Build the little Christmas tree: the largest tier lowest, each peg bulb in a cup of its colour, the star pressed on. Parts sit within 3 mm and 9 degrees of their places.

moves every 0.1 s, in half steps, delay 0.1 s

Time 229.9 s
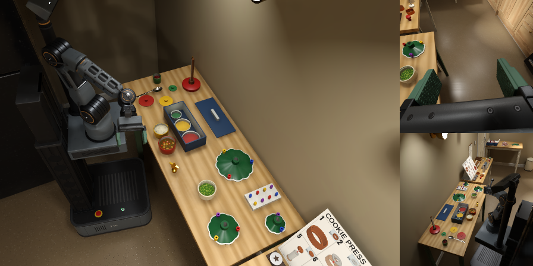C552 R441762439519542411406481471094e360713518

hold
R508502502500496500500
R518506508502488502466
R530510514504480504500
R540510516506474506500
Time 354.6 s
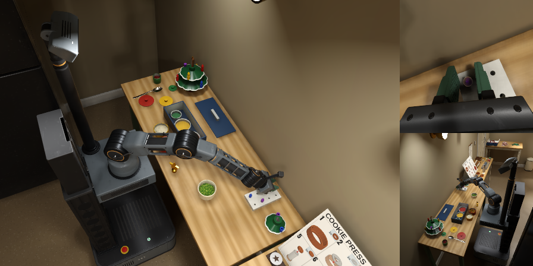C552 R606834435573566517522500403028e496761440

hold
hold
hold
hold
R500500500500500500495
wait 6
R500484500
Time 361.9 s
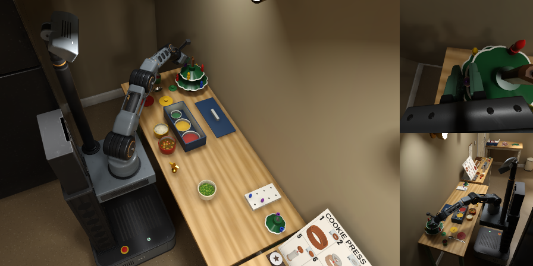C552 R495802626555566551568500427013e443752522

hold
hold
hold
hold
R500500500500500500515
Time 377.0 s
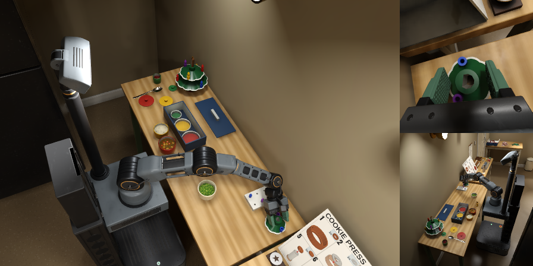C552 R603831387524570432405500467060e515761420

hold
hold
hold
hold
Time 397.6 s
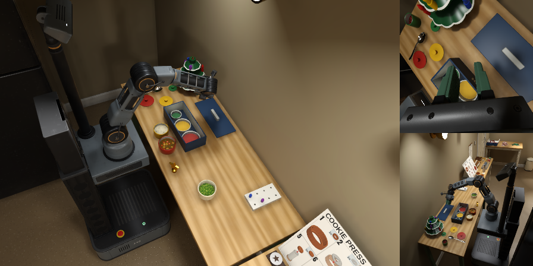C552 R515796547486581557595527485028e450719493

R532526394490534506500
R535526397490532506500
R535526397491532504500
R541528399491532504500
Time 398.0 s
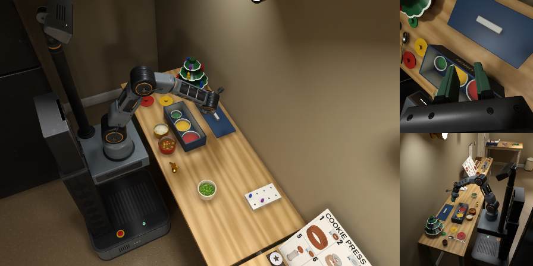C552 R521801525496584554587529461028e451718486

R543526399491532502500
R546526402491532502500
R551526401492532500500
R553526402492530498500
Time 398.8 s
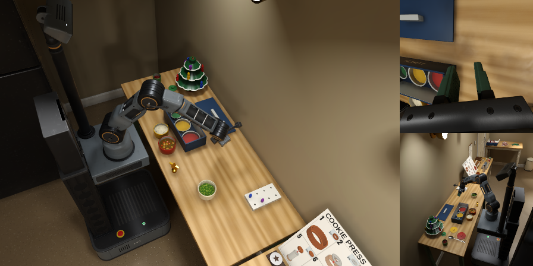C552 R541812484516589542561525425028e461725472

R560524405494524492500
R560522405494522492500
R562522406492522492500
R561522408492522490500
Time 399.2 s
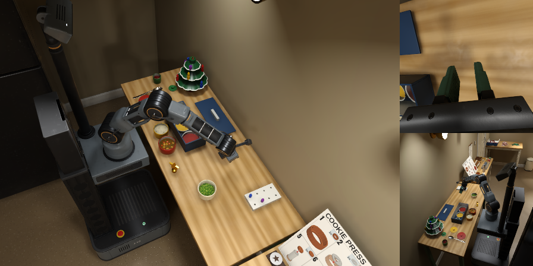C552 R553817464526590535548519414028e468732465

R562522406493522488500
R562520406491520486500
R564520406491518486500
R561518410491518486500
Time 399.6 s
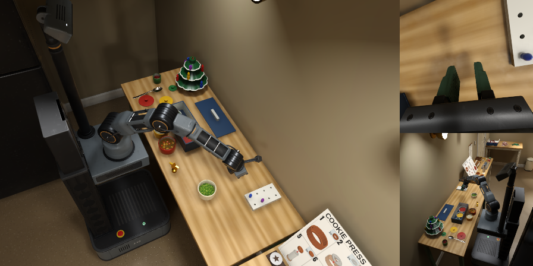C552 R566821444538589525536511407028e474743457

R556516415491516486500
R546514427491514486500
R536512443493510488500
R522506468496506493500
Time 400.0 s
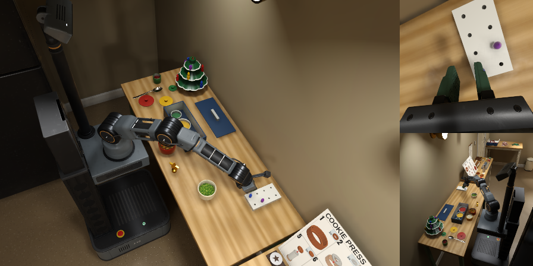C552 R577825426548586515525502403028e479755450

hold
hold
hold
hold
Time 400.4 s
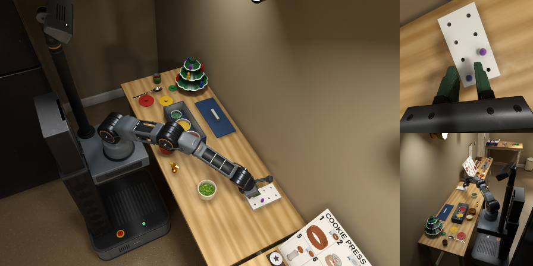C552 R580826422551585512523500403028e480759449

hold
R500510500
R500522500
R500532500
R500534500
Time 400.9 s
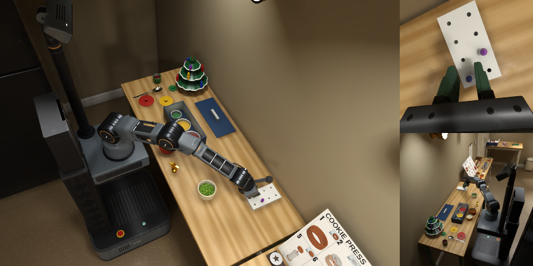C552 R580828422551585512523500403028e480760449

R500530500
R500524500
R500514500
hold
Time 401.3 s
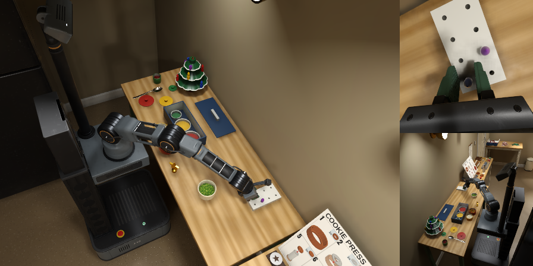C552 R580834422551585512523500403028e481763448

hold
R500498500500500500482
hold
hold
hold
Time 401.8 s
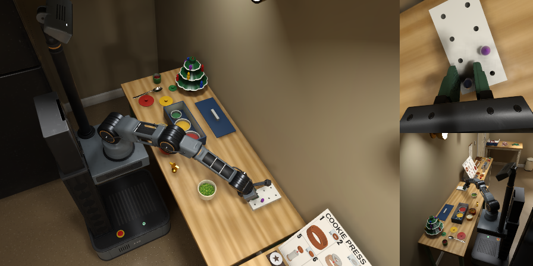C552 R580834422551585512523500403021e481764448

hold
R500500500500500500494
hold
hold
R500500500500500500504
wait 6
R500484500
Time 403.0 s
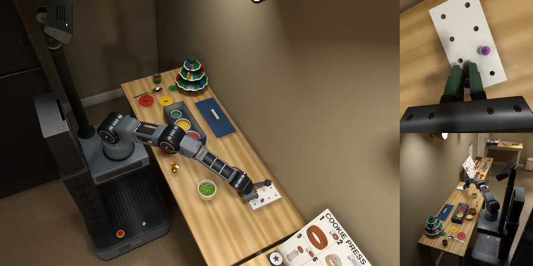C552 R580834422551585512523500403013e481764448

R499468504
R497452514500498500500
R495450528501496502500
R490448549503492505500
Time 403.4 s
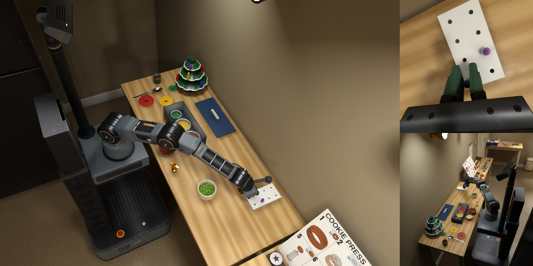C552 R580827424551585512523500403013e480760449

R487450571502488507500
R482458590502486509500
R478466602504484509500
R474472607504482509500
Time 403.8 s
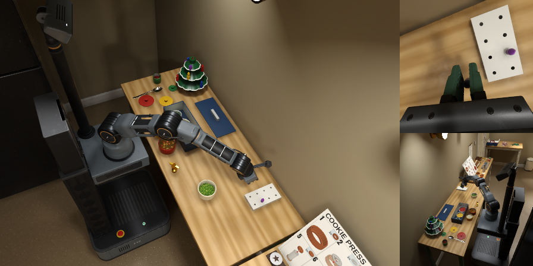C552 R577818439546587518531503405013e478750455

R474472609502480509500
R474472609502480507500
R474472607503480505500
R474472607503480505500
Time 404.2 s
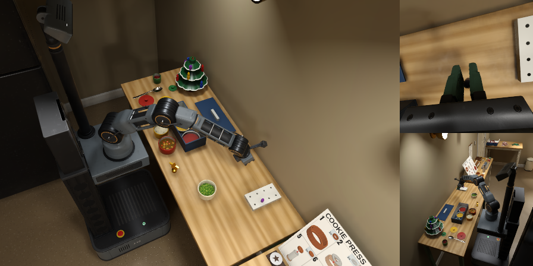C552 R571812462538589525544507410013e475740465

R472472606501478504500
R470472606501478504500
R468474606501478504500
R466476605501478502500
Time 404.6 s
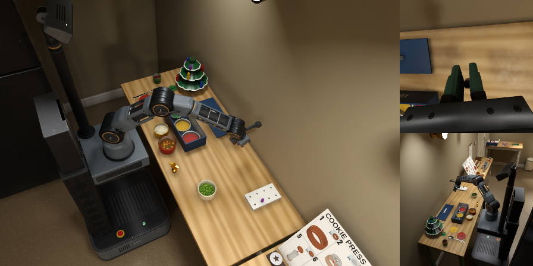C552 R565806484531590531557509418013e471734473

R465476605501478502500
R463474602501478502500
R463474602500478502500
R461476602500478500500
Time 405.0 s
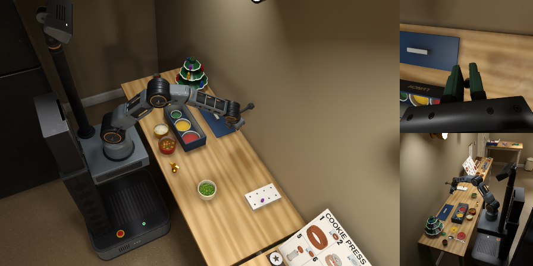C552 R558801506525590536569510428013e466729481

R457476603502478500500
R455476600502478500500
R453474600500476498500
R449476599500476498500
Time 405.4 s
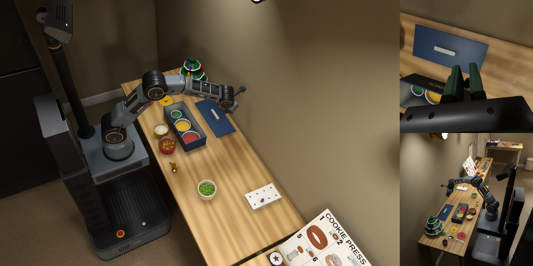C552 R549796527519590539579510440013e462726489

R449476599502476499500
R448476596502476499500
R446474596502476499500
R443474593502476499500
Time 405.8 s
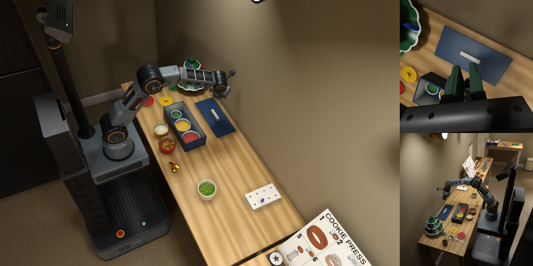C552 R538791547513589543589509455013e457724495

R441476593502476499500
R439476592503476497500
R435474589503476497500
R434474587503476497500
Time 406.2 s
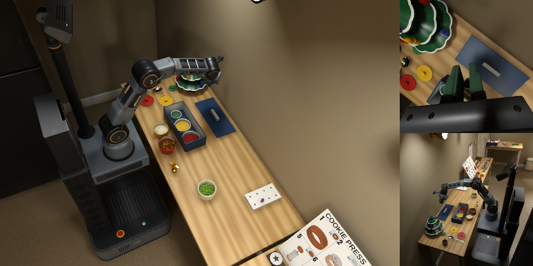C552 R525786567507589546595507471013e452722501

R434474587503476497500
R432474586503478497500
R430472584503478497500
R429472582505476497500
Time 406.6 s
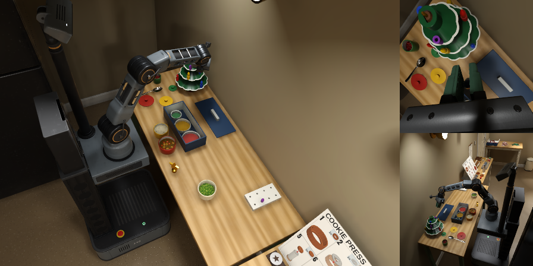C552 R511781585502588548599505487013e447722507

R429472582505476497500
R431474580505478495500
R436480579505478495500
R455496578505482497500
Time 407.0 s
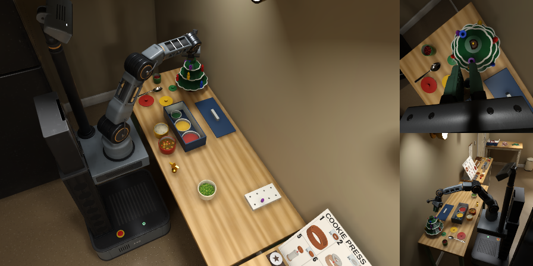C552 R497775602497586550600502504013e443723513

R477514577504488499500
R501534572504492499500
R519548566
R526552556
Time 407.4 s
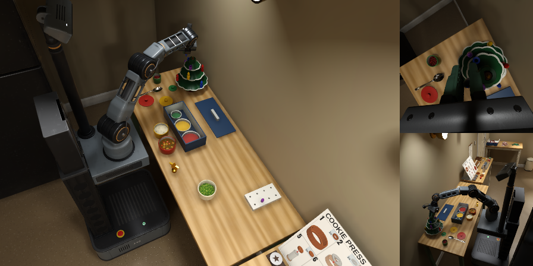C552 R493779617493585552599500513013e445730522

R525546543
R515526522
R506510508
hold
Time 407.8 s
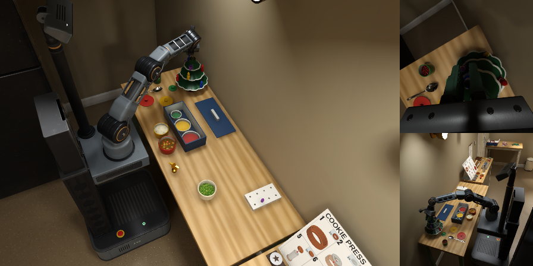C552 R497787625493585552599500513013e450741531

hold
hold
R499502498
R495504495
R495508497
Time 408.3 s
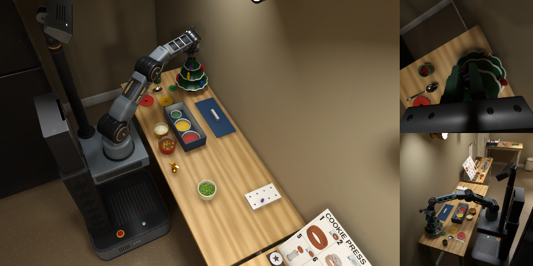C552 R497787625493585552599500512013e450741530

R496510499
R500514500
R500512500
R500512500
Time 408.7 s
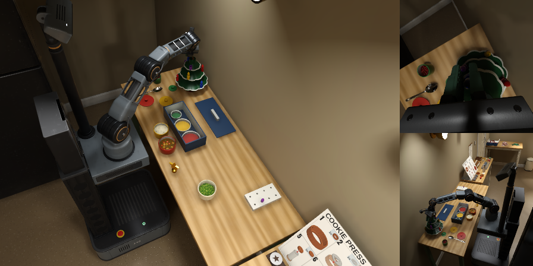C552 R496789624493585552599500512013e450740530

R500512500
R500510498
hold
hold
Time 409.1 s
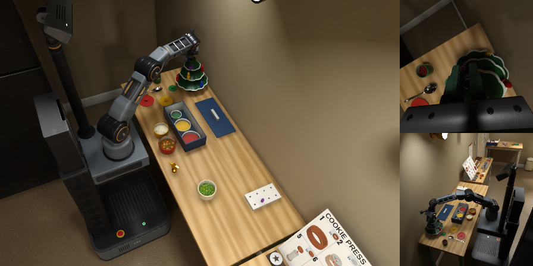C552 R496791624493585552599500512013e450741530

hold
R500504500500500500515
hold
hold
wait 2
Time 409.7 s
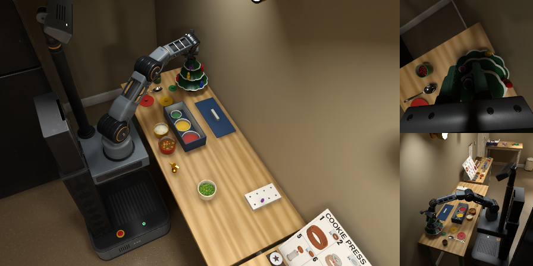C552 R496792624493585552599500512027e450741530

hold
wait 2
R499480496
R497460489
R498446475500502500500
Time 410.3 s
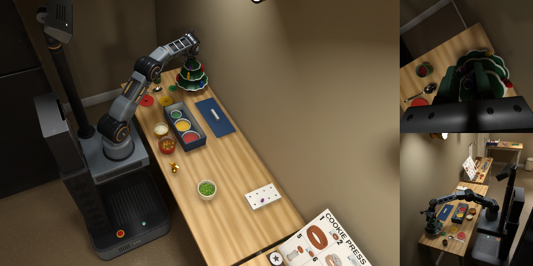C552 R496791624493585552599500512028e450740530

R503450462500504502500
R517460445501510502500
R533474432503514503500
R552488422503520503500
